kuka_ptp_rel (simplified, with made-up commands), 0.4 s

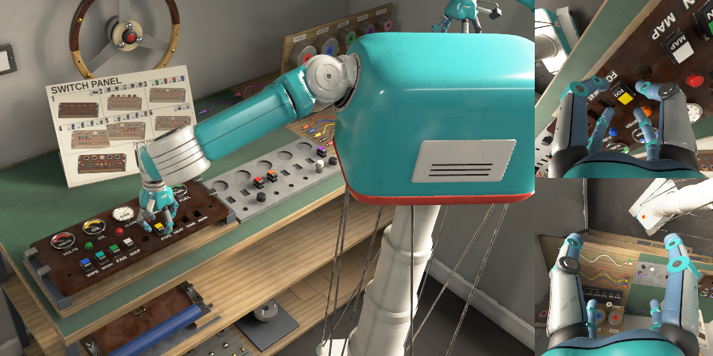R joints 79 47 -46 112 99 -112 -8, 387 -160 473, 0 0 -100, 0 100 0, 126, tips 0 -73 123, 72 0 123, 0 72 123, -72 0 123. L joints -47 66 9 98 71 -56 -66, 106 625 95, 2 -1 -100, -58 81 -2, 46, tips 0 30 123, 34 0 123, 0 -29 124, -29 0 123. Torso joints 681. Base. Camera -996 509 1111, 78 -11 -62, -9 -99 6

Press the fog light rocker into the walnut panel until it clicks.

L: PTP_REL {A1 -0.45, A2 -1.71, A3 2.53, A4 0.56, A5 7.68, A6 0.36, A7 -5.44}
L: GRIP(50.3)
L: SET_index({index_x -1.4, index_y 0.0, index_z 0.0})
